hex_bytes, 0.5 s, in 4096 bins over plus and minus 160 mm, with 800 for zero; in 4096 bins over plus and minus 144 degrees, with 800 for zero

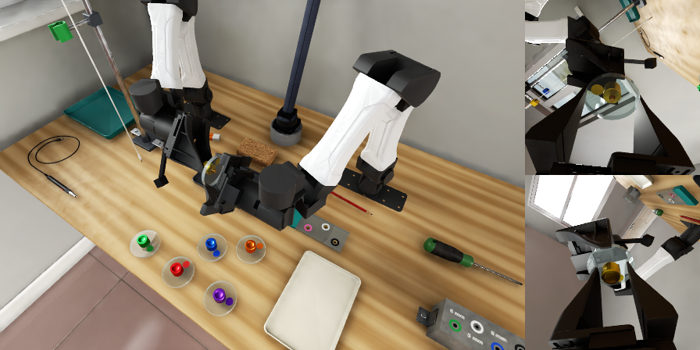R -126 462 399, 84 0 -55, 39 70 60, 40. L -103 457 388, -84 0 55, -39 70 -60, 69. Camera 634, 0 77 64, 100 1 0

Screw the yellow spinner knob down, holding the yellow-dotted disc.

7CB7B48098017FF4B1B2E7FC7DC7FE7FD7FD4B4380
